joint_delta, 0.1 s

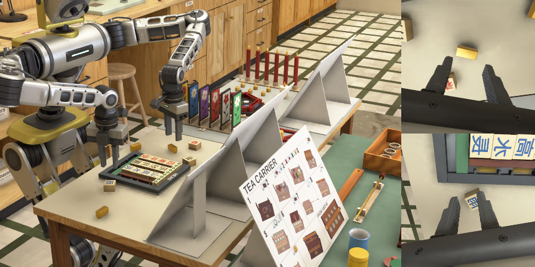R joints 100 44 -113 122 -92 73 -34, 357 -150 72, 0 1 -100, 93 36 0, 27. L joints 101 41 -116 119 -92 70 -31, 366 148 61, 0 0 -100, -95 30 0, 47. Torso joints 378. Base. Camera 1509 -1317 879, -53 75 -40, 82 58 0

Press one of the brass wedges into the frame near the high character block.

R522593490473519517159500 L490482502491494495511500 B500500500
